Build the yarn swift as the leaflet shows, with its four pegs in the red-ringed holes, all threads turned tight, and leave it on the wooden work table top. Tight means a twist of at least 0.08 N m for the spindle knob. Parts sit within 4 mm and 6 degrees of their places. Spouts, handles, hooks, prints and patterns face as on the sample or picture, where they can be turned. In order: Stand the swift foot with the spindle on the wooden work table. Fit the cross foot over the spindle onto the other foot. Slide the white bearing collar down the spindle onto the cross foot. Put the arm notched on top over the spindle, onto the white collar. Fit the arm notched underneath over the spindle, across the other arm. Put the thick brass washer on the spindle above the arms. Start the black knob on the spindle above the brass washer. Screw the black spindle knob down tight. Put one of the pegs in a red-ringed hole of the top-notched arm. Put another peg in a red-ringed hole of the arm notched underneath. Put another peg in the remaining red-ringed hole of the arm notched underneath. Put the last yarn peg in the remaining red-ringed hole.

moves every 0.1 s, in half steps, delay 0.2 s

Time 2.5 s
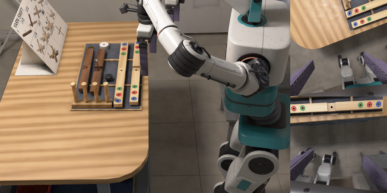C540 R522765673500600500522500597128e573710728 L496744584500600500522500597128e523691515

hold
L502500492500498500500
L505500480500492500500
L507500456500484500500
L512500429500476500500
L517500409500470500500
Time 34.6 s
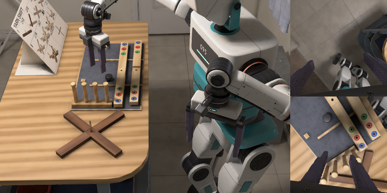C540 R443782631500600499571500430055e484719695 L541744480500600500411500546128e607711466

R497542624
R497542626
R497542626
R497542624502498500500
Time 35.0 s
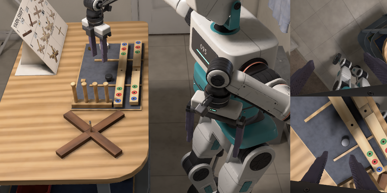C540 R442790659500600499572500431055e498727711 L541744480500600500411500546128e607711466

R495542624
R495542626
R497540626502498500500
R497538616
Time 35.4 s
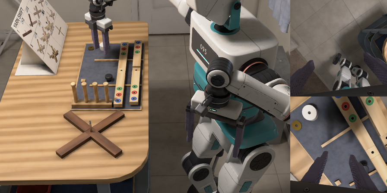C540 R441799687500600499573500431055e510734719 L541744480500600500411500546128e607711466

R498534600
R498524574
R499516548
R498508528
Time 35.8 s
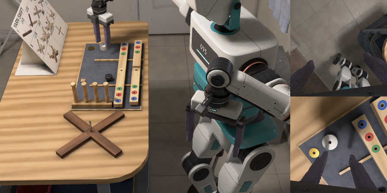C540 R441808712500600500573499432055e515736722 L541744480500600500411500546128e607711466

R499504514
R498502506
R500500502500500500500
R500500500
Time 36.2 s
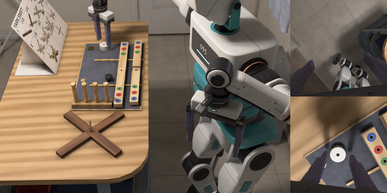C540 R441810720500600500573500432055e516736722 L541744480500600500411500546128e607711466

hold
hold
R498506500
R498514500
R500524500
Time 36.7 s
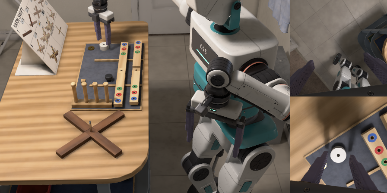C540 R441810720500600500573500432055e516736722 L541744480500600500411500546128e607711466

R500530500
R500526500
R500518500
hold
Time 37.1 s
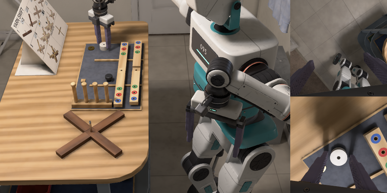C540 R440816720500600500573500432055e515737722 L541744480500600500411500546128e607711466

hold
hold
R500500500500500500460
R500500500500500500460
R500500500500500500460
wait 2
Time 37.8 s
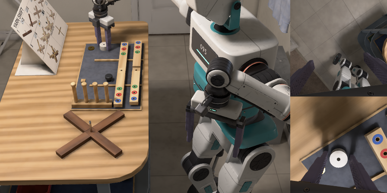C540 R441817720500600500573500432055e514737722 L541744480500600500411500546128e607711466

R500500500500500500460
R500500500500500500490
R500500500500500500490
R500500500500500500490
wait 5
R500486500
R500470496
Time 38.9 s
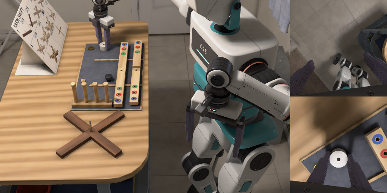C540 R441817720500600500573500432042e514737722 L541744480500600500411500546128e607711466

R501454480
R502444460
R500446430
R500454402
